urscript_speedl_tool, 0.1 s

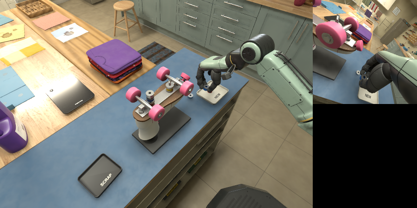R 189 555 558, 0 100 -1, -59 0 80, 14, tips 20 39 148, 31 71 150, 8 73 150, -14 51 67. Camera 704, -2 76 64, 100 3 0

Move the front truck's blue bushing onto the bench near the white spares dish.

speedl(in_tool([0.000, -0.002, 0.238, 0.00, 0.00, 0.00]), a=5)
rq_move(255)
set_thumb([0.000, 0.000, 0.000])
set_index([0.000, 0.000, 0.000])
set_middle([0.000, 0.000, 0.000])
set_ring([0.000, 0.000, 0.000])
